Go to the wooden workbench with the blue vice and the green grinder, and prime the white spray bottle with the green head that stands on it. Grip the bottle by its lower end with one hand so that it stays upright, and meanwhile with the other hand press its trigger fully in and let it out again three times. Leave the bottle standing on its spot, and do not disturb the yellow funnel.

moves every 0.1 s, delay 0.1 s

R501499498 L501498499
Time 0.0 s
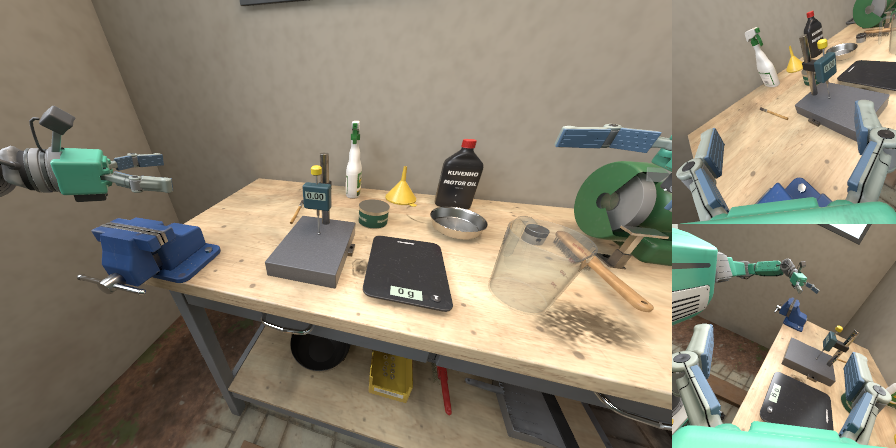C530 R563513306401511508506484598116e635494220 L416531356578519559559510420116e335555256

B504501501
B515505505
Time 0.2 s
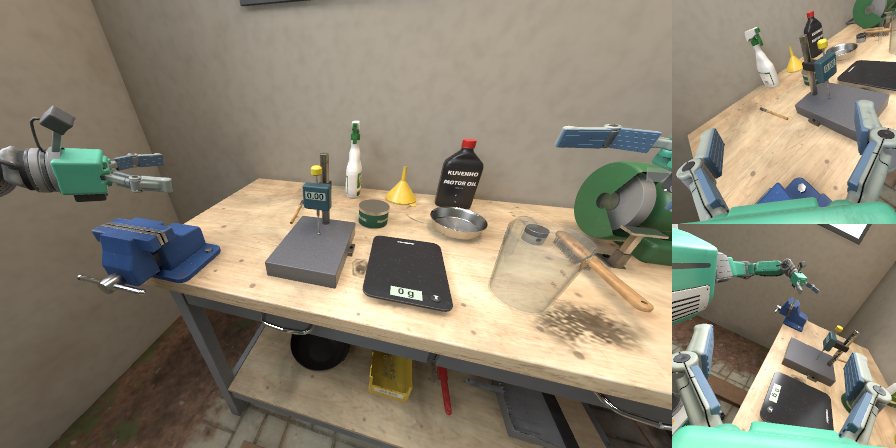C530 R563513306401511508506484598116e635494220 L416531356578519559559510420116e335555257

B529510510
B542515514
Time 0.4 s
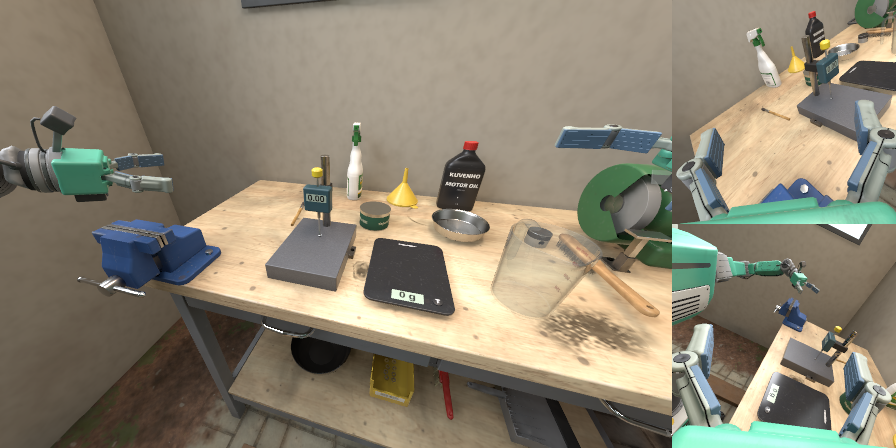C530 R563513307401511509507483598116e634494221 L416530356578519560559511420116e334555258

B552519517
L496501501 B557521518
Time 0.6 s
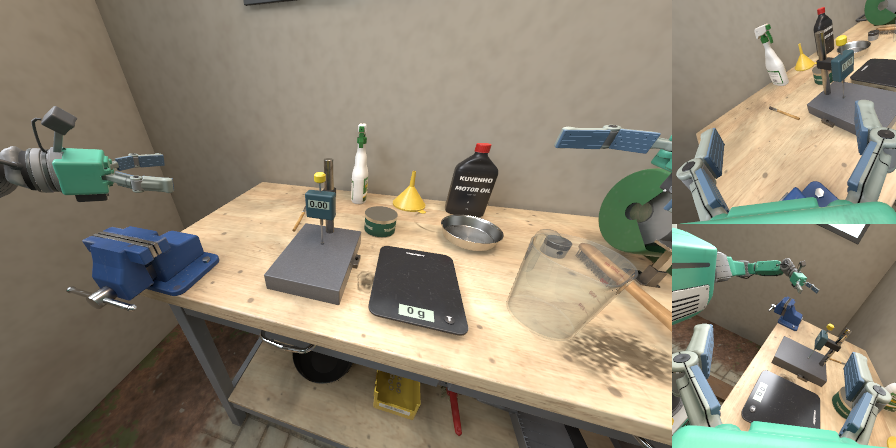C530 R563513307401510509507484598116e634494221 L416530356578519560559510420116e334555258

B557521519
B553518518
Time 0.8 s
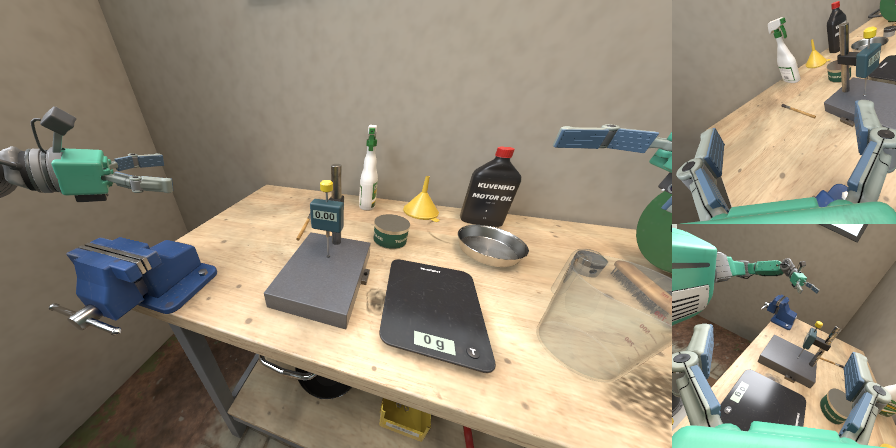C530 R562513307401511508507484598116e634493220 L416531356578519560559510420116e334555256

B545515515
B533510511
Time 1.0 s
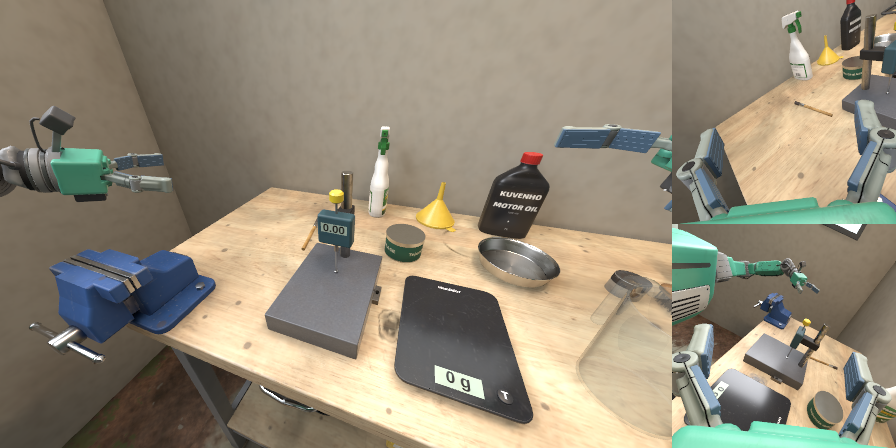C530 R563513306401511508506484599116e636493219 L416531356578519559559510420116e335555256

B518506506
hold
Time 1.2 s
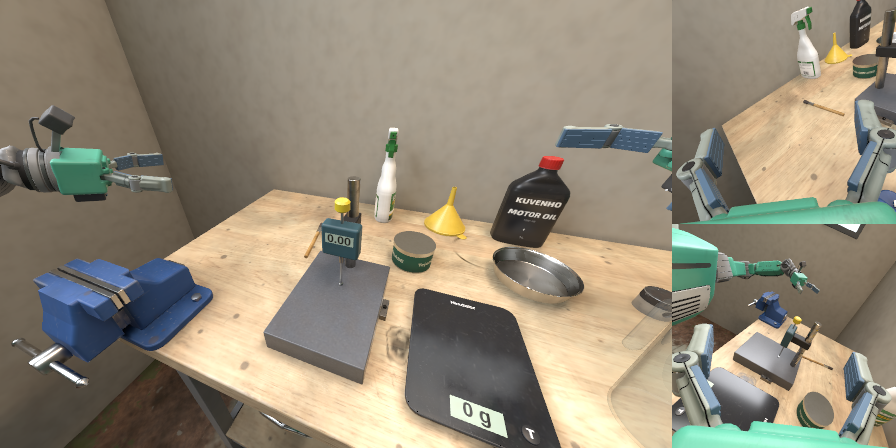C531 R563513306401511508506484599116e636494218 L417531355578519559559510420116e336555255

hold
hold
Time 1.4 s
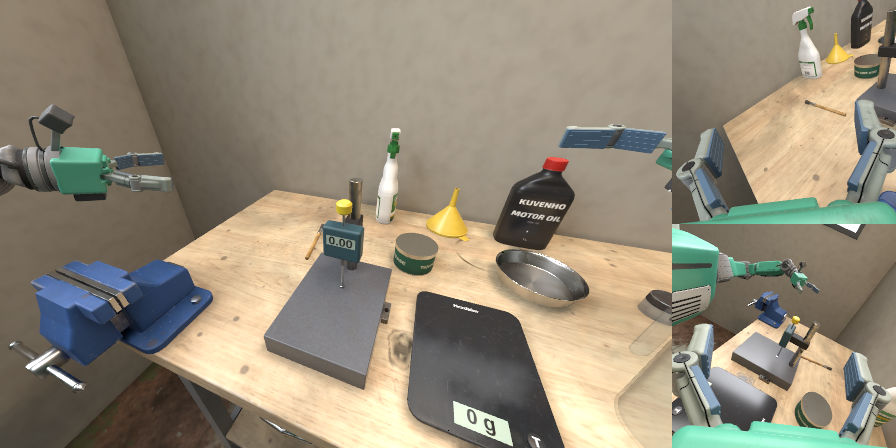C530 R563513306401511508506484598116e636494219 L417531355578519559559510420116e336555256

R501499501
hold
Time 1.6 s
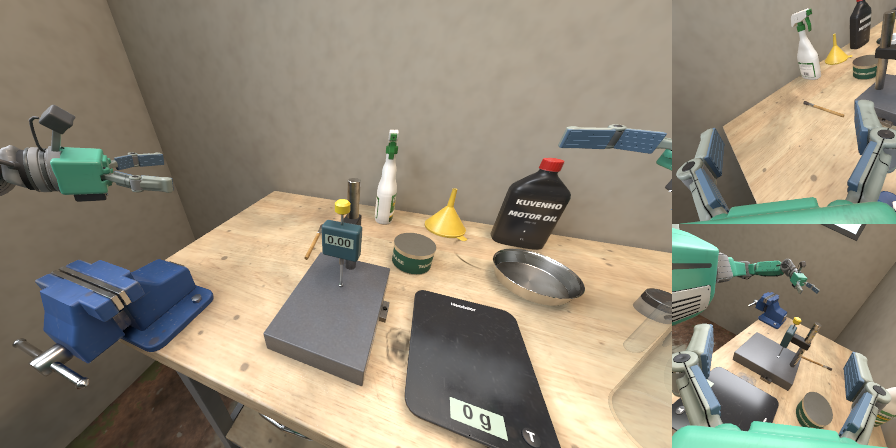C530 R563513306401511508507484598116e635494220 L417531355578519559559510420116e335555257

hold
hold
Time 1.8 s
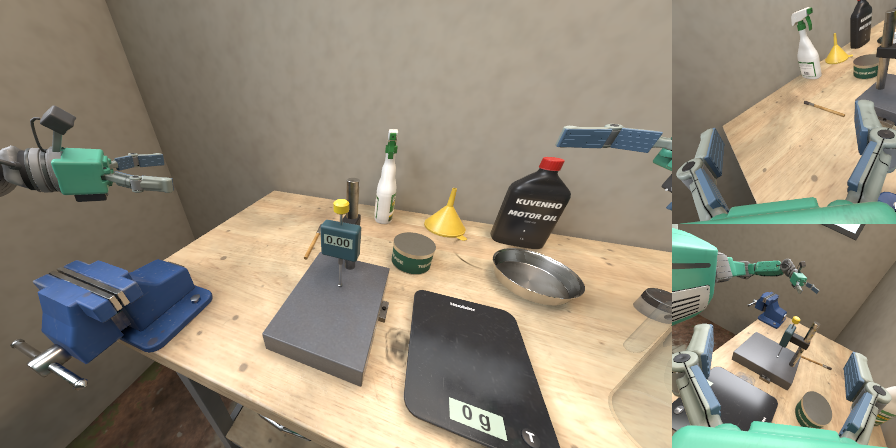C530 R563513307401511508507484598116e635494220 L416531356578519559559510420116e335555257

R500499498
hold
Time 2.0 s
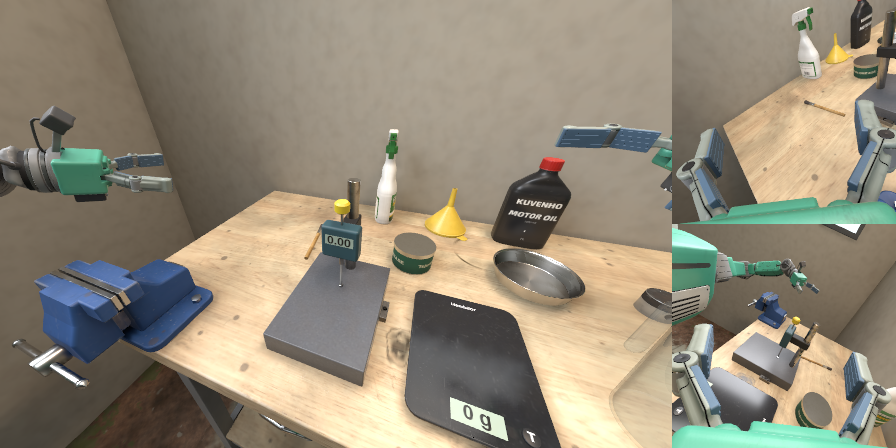C530 R563513306401511508506484598116e635494220 L416531356578519559559510420116e335555256

hold
R500500506499504500500 L504501505499501501468
R499501515498509499500 L507504512498502502500
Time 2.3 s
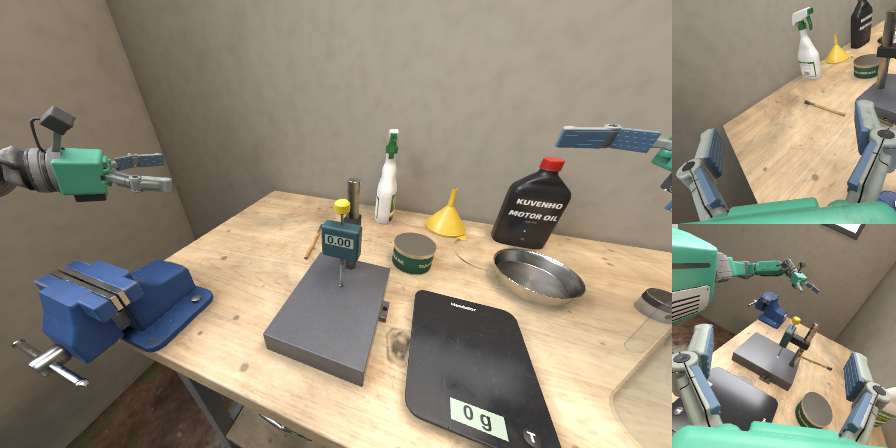C530 R563513307401511509507484598116e635493220 L416531356578519559559510420116e335554258

R499503525497513499500 L511506519498503503500
R498503531496516498500 L513507523497503503500
